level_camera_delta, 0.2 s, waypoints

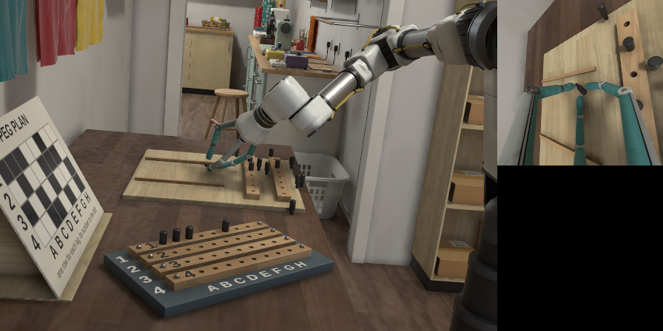R -51 421 1494, -54 71 45, 54 71 -45, 25, tips 0 -19 200, 17 9 199, -17 9 199. Base. Camera 453, 2 27 96, 100 -9 0

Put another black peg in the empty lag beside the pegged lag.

R500502501500500500500t500500500i500500500m500500500 B500500500
